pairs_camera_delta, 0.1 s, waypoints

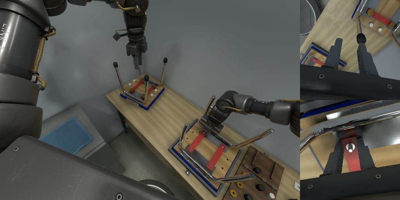R 337 195 736, 0 65 76, 69 55 -47, 26. L -58 -177 601, 1 65 76, 34 -72 61, 29. Base. Camera 753, 0 -65 -76

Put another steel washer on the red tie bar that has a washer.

R: position x=+0 y=-3 z=-11 rotation rx=-0.1 ry=+0.3 rz=-0.7 | L: position x=-1 y=+0 z=+0 rotation rx=+0.6 ry=-0.2 rz=+0.2 | base forward=+0 left=+0 turn_left=+0.0
